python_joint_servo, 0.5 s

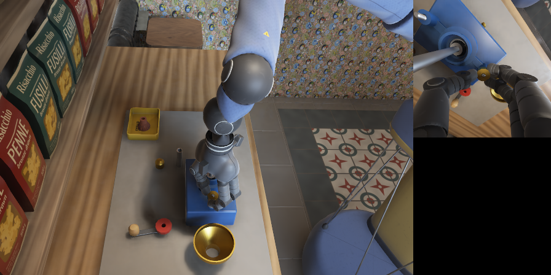R joints 116 23 -119 95 -69 21 46, 816 -91 130, 0 1 -100, -40 92 1, 14, tips 0 -20 174, 15 19 177, -15 15 176. Torso joints 591. Camera 1049 344 843, -29 -63 -72, -93 36 7
arm.servo_j([2.016, 0.404, -2.071, 1.661, -1.208, 0.371, 0.810])
arm.gripper.move(0.014)
arm.move_thumb(0.000, -0.020, 0.174)
arm.move_index(0.015, 0.019, 0.177)
arm.move_middle(-0.015, 0.015, 0.176)
torso.move(0.591)

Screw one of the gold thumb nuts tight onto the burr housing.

arm.servo_j([2.078, 0.401, -2.059, 1.652, -1.248, 0.432, 0.796])
arm.gripper.move(0.020)
arm.move_thumb(0.000, -0.022, 0.174)
arm.move_index(0.015, 0.023, 0.178)
arm.move_middle(-0.015, 0.020, 0.176)
